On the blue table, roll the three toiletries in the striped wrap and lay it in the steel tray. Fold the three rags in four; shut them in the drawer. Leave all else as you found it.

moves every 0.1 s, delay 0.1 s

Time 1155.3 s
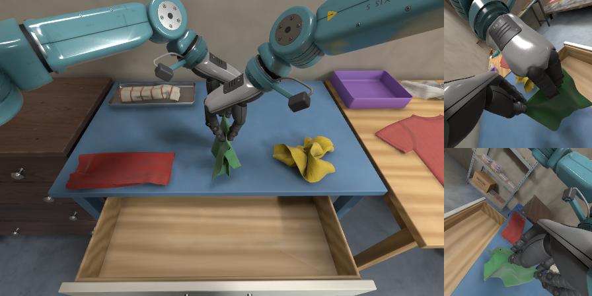C548 R501579329497600500400497507001t514533626i520550625m505549627e576499291 L503578349503600500400503494000t515462625i523449626m503450626e425531303 E500549

R500500494 L500501495
R500501494 L501500494
R500501494 L500500494
R501500494 L500501494
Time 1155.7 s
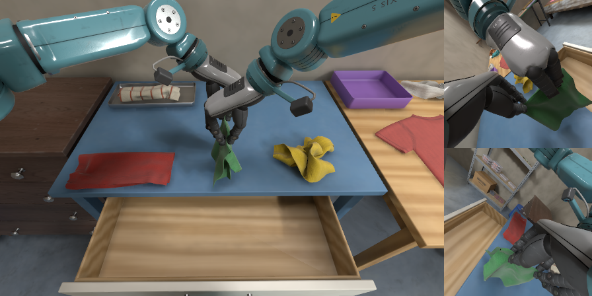C548 R501579327497600500400497507001t514533626i520550625m505549627e576497290 L503579347503600500400503493000t515462625i523449626m503450626e423530302 E500549

R501500494 L500501495
R501500494 L501500495
R500500494 L501500495
R500500494 L501500494
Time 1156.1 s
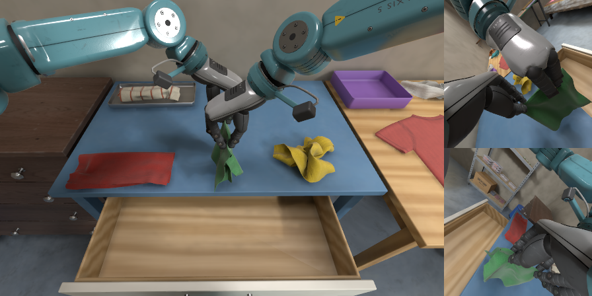C548 R502579324497600500400497507001t514533626i520550625m505549627e577496289 L503579345503600500400503493000t515462625i523449626m503450626e421530302 E500549

R501501494 L500500494
R501501494 L500500494
R501500494 L501501495
R500500494 L501501495
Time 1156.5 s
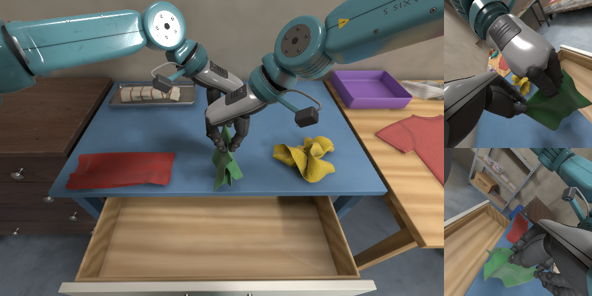C548 R502579322497600500400497507001t514533626i520550625m505549627e578495288 L503579342503600500400503493000t515462625i523449626m503450626e420530301 E500549

R500500494 L500500494
R501500494 L500500494
R501500494 L501500494
R501501494 L501500495
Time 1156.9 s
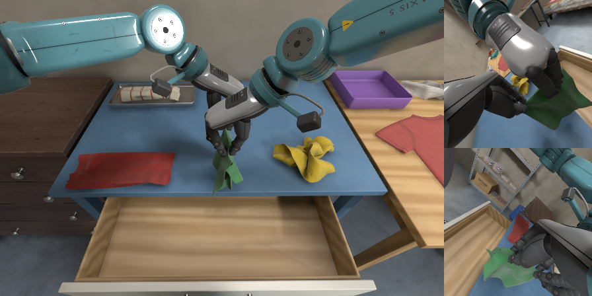C548 R502579319497600500400497507001t514533626i520550625m505549627e578494287 L503579339503600500400503493000t515462625i523449626m503450626e418529301 E500549

R500501494 L500500495
R500500494 L500500495e498497499
R501500494 L501500494e499495499
R501500494 L501501494
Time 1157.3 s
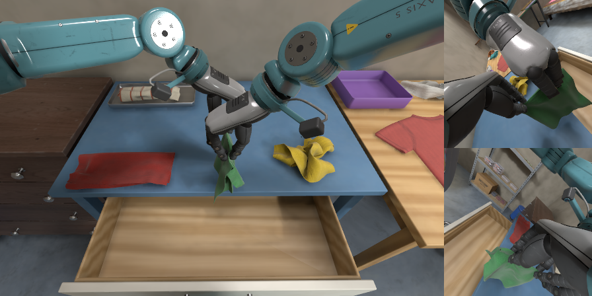C548 R502579317497600500400497507001t514533626i520550625m505549627e579493286 L504579337503600500400503493000t515462625i523449626m503450626e417529301 E500549

R501501494 L500501494
R500501494 L500500495
R500500494 L501500495
R500500494 L501500494
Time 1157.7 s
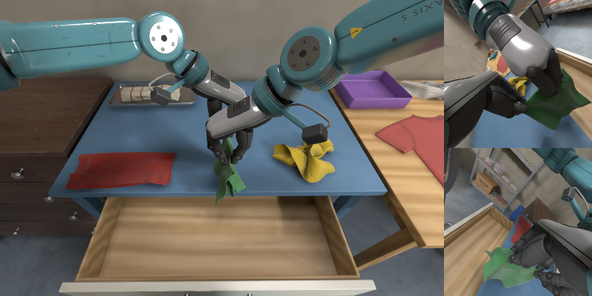C548 R502580315497600500400497507001t514533626i520550625m505549627e579492285 L504580335503600500400503493000t515462625i523449626m503450626e416528300 E500549

R501500494 L500500494
R501500494 L500500494
R501500494 L501501494
R500501494 L501501495
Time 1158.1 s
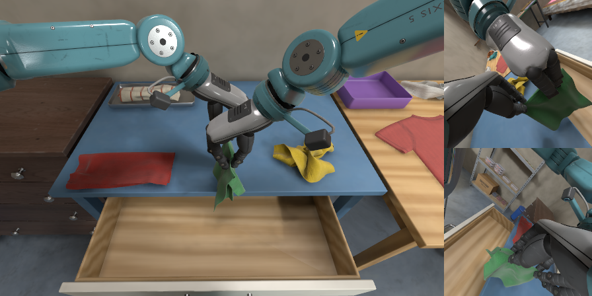C548 R503580312497600500400497507001t514533626i520550625m505549627e579491284 L504580332503600500400503493000t515462625i523449626m503450626e415527300 E500549

R500501494 L500500495
R500500494 L500500494
R501500494 L500501494
R501500494 L501501494
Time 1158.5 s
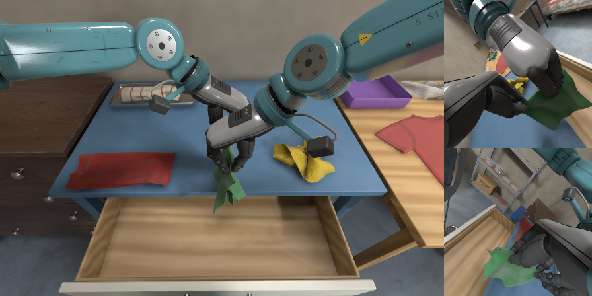C548 R503580310497600500400497507001t514533626i520550625m505549627e579491284 L504580330503600500400503493000t515462625i523449626m503450626e414527299 E500549

R501501494 L501500495
R501500494 L501500495
R501500494 L500500494
R500500494 L500500494
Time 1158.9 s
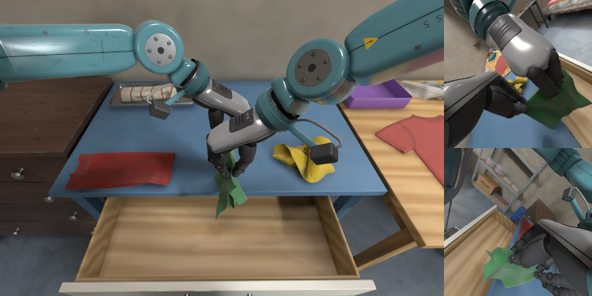C548 R503580307497600500400497507001t514533626i520550625m505549627e580490283 L505580327503600500400503493000t515462625i523449626m503450626e414526299 E500549

R500501494 L501500494
R501501494 L501501495e499496499
R501500494 L500501495e499496499
R501500494 L500500494e499497499
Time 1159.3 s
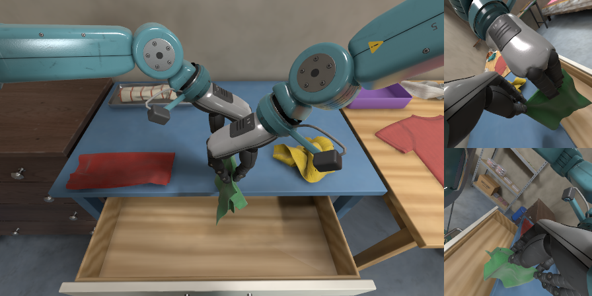C548 R503580305497600500400497507001t514533626i520550625m505549627e580489282 L505580325503600500400503493000t515462625i523449626m503450626e413525299 E500549

R500500494 L500500494e498499499
R500501494 L501500495e499498499
R500501494 L501500495
R501500494 L501500494
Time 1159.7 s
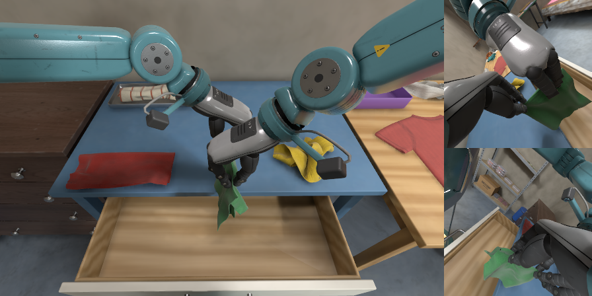C548 R503581302497600500400497507001t514533626i520550625m505549627e580488281 L505581322503600500400503493000t515462625i523449626m503450626e413524298 E500549

R501500494 L500501494
R501500494 L500500494
R500500494 L501500495
R500500495 L501500495
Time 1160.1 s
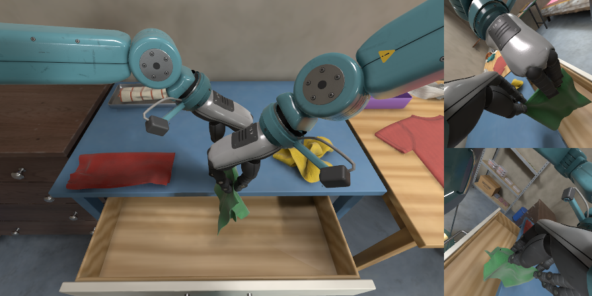C548 R504581300497600500400497507001t514533626i520550625m505549627e580487280 L505581320503600500400503493000t515462625i523449626m503450626e412524298 E500549

R501501494 L501501494
R501501494 L500501494
R500500494500501500500 L500501494
R500500494 L500501494
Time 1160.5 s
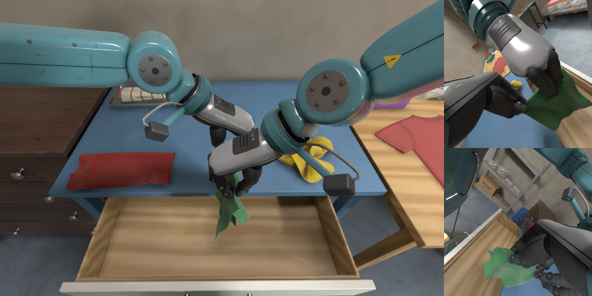C548 R504581297497600500400497507001t514533626i520550625m505549627e580486280 L505581317503600500400503493000t515462625i523449626m503450626e412523298 E500549

R501501494 L501501494
R501501494 L501500495
R501501494 L501500494
R500501494 L500501494
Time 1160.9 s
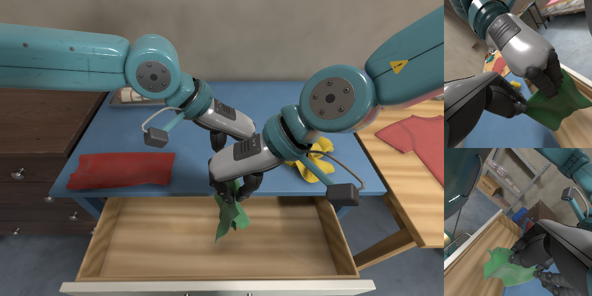C548 R504581295497600500400497508001t514533626i520550625m505549627e579485279 L506581315503600500400503493000t515462625i523449626m503450626e411522297 E500549

R500501494 L500501495
R500501494 L501501495
R501500494 L501500494e500495499
R501501494 L500501494e500495499
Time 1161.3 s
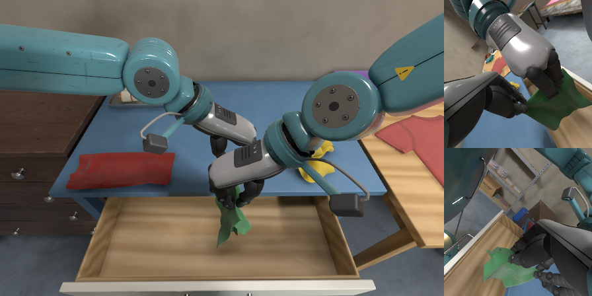C548 R504582292497600500400497508001t514533626i520550625m505549627e579485278 L506582312503600500400503493000t515462625i523449626m503450626e411522297 E500549

R501502495 L500502495
R500504497 L500504497
R500505498 L501505498
R500506497 L501506498
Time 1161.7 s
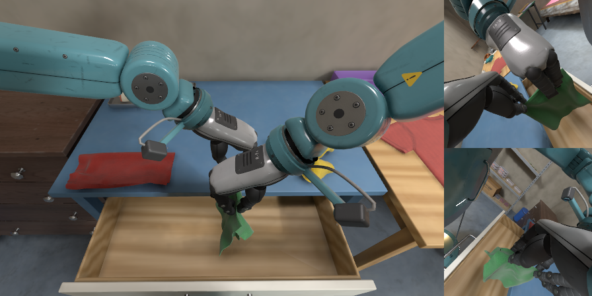C548 R505582290497600500400497508001t514533626i520550625m505549627e579484278 L506582310503600500400503493000t515462625i523449626m503450626e411520297 E500549

R501505497 L501505497
R501505497 L500505497
R501505497 L500505497
R500506497 L500506497
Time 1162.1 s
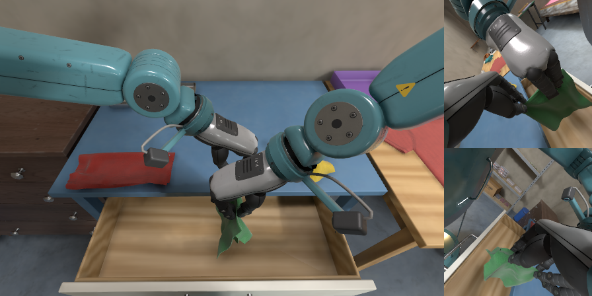C548 R505585289497600500400497508001t514533626i520550625m505549627e578485279 L506584309503600500400503493000t515462625i523449626m503450626e412521297 E500549

R500505498 L500506498
R500505498 L501505498
R500505498 L501505498
R500506499 L500506499
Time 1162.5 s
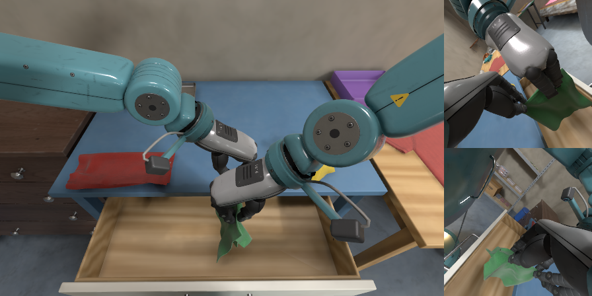C548 R505587288497600500400497508001t514533626i520550625m505549627e578486280 L506587308503600500400503493000t515462625i523449626m503450626e412522297 E500549

R500506499 L500506500
R500506499 L500506500
R501506499 L500505499
R501506499 L500505499
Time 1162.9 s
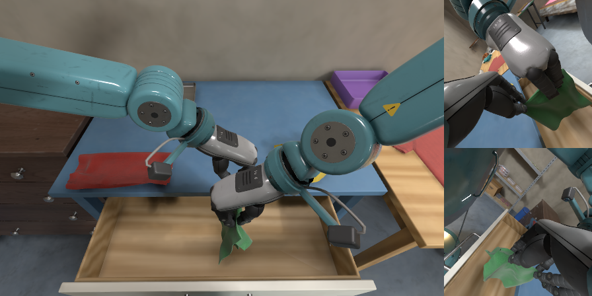C548 R505589288497600500400497508001t514533626i520550625m505549627e577488282 L506589308503600500400503493000t515462625i523449626m503450626e412523298 E500549

R500505499 L500506499
R500506499 L500506499e500499500
R500506499 L500506499
R500506500 L500506500
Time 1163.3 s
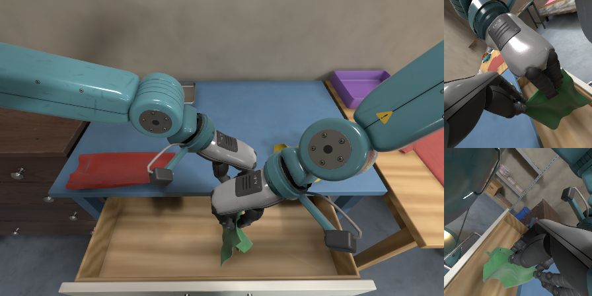C548 R505592287497600500400497508001t514533626i520550625m505549627e576489284 L506592307503600500400503493000t515462625i523449626m503450626e413524298 E500549

R500506500 L501506500
R501506499 L501505500
R501505499 L500505499
R500505499 L500506499
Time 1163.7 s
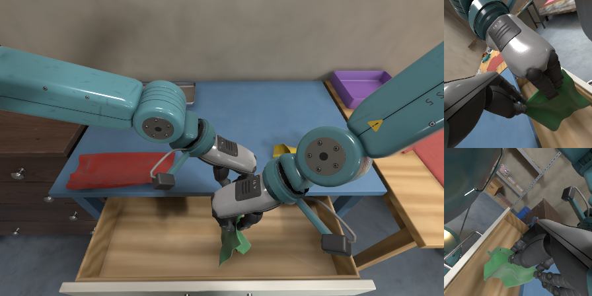C548 R505595287497600500400497508001t514533626i520550625m505549627e575491286 L507595307503600500400503493000t515462625i523449626m503450626e413525299 E500549

R499506499 L500506500
R500506499 L500506500
R500506499 L500506499
R500505499 L500506499
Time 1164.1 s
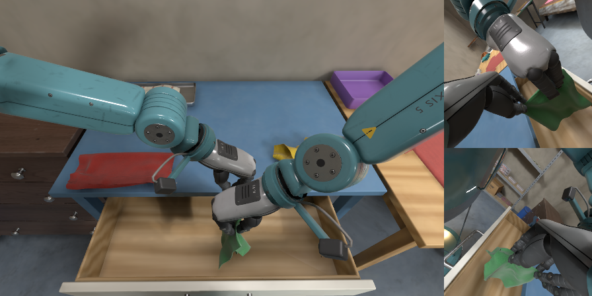C548 R505597287497600500400497508001t514533626i520550625m505549627e575493287 L507597307503600500400503493000t515462625i523449626m503450626e414526299 E500549

R500506499 L500506499
R500506499 L500505500
R501506500 L500505500
R501505500 L500506500
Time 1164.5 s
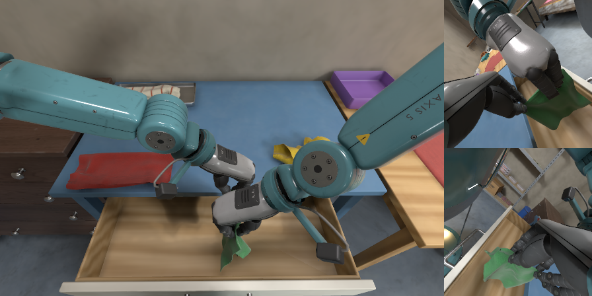C548 R505600286497600500400497508001t514533626i520550625m505549627e574495289 L507600307503600500400503493000t515462625i523449626m503450626e414528299 E500549

R500506499 L500506499
R500506499 L500506499
R499506499 L499506499
R499505500 L499506500e499500500
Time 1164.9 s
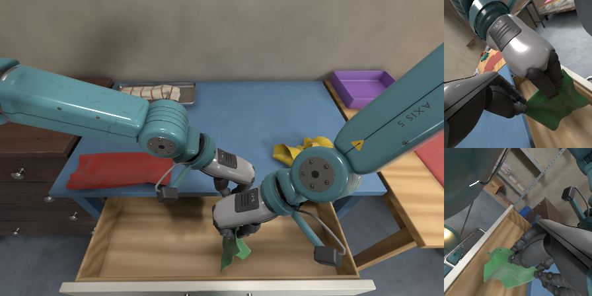C548 R505602286497600500400497508001t514533626i520550625m505549627e573497290 L507602306503600500400503493000t515462625i523449626m503450626e414529300 E500549

R498505500 L498505500
R498506500e495503503 L499505500
R499506499e495504503 L499506500
R499505499e498505503 L498506500
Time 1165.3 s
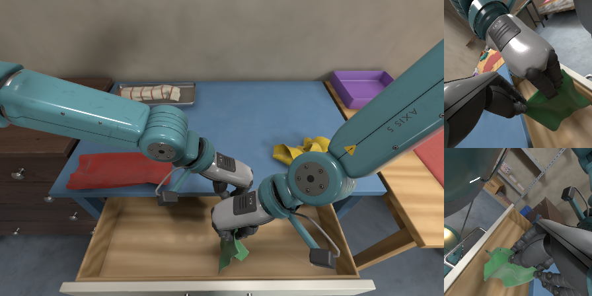C548 R505605286497600500400497508001t514533626i520550625m505549627e572499292 L506604306503600500400503493000t515462625i523449626m503450626e414530300 E500549

R499505499e498505503 L498505500
R498506500e498507504 L498506500
R498506500e498505504 L499506500
R498505500e497505503 L499506500
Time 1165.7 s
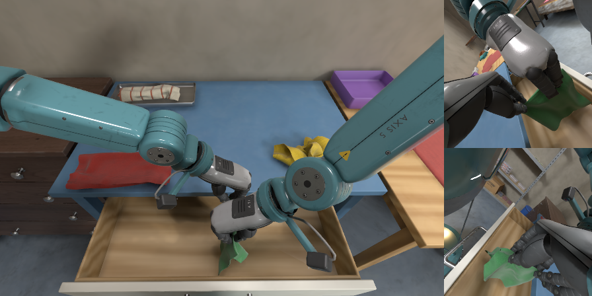C548 R504607286497600500400497508001t514533626i520550625m505549627e571501293 L505607306503600500400503493000t515462625i523449626m503450626e414531300 E500549

R498505499e497505503 L498505500
R498505500e498505503 L497505500
R498505500e497505503 L498505500
R498506500 L498505500
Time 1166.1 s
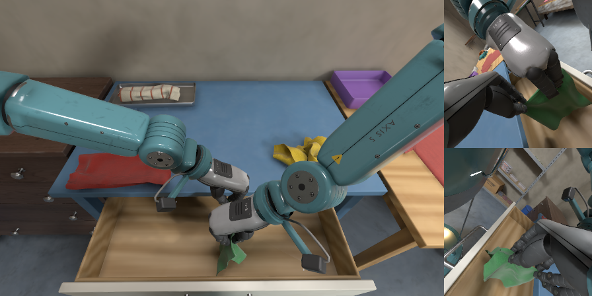C548 R503609286497600500400497508001t514533626i520550625m505549627e570503294 L505609306503600500400503493000t515462625i523449626m503450626e413532300 E500549

R497506500 L498505500
R497505500 L497506500
R498505500 L497506500
R498505500 L497505500
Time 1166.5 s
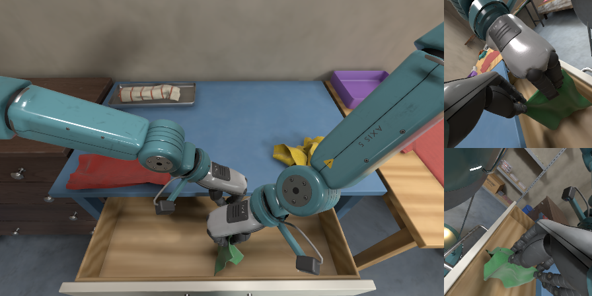C548 R502612286497600500400497508001t514533626i520550625m505549627e568506296 L504611306503600500400503493000t515462625i523449626m503450626e413534300 E500549

R497505500 L497504500
R496504500 L496504500
R495503500 L495503500
R495502500e498506502 L495503500
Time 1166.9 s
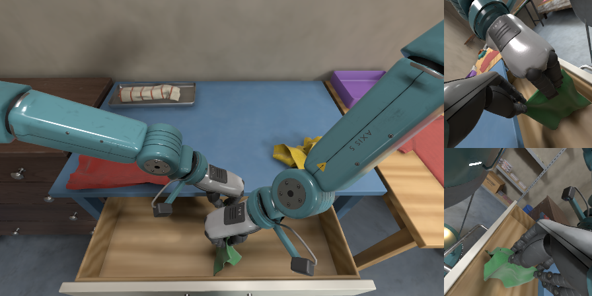C548 R501614286497600500400497508001t514533626i520550625m505549627e566508297 L502613306503600500400503493000t515462625i523449626m503450626e412535299 E500549

R495503499 L495503500
R495503500 L495503500
R495503500 L495503500
R495503500 L495503500
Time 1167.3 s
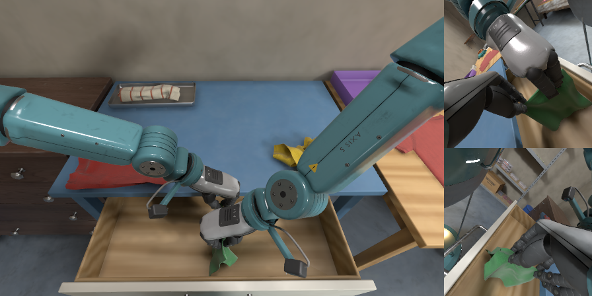C548 R499615286497600500400497508001t514533626i520550625m505549627e565509298 L500614306503600500400503493000t515462625i523449626m503450626e410536298 E500549

R495503500 L495503500
R495502500 L495502500
R494501499e499505502 L495502500
R494501500e499505502 L495501500e496498498
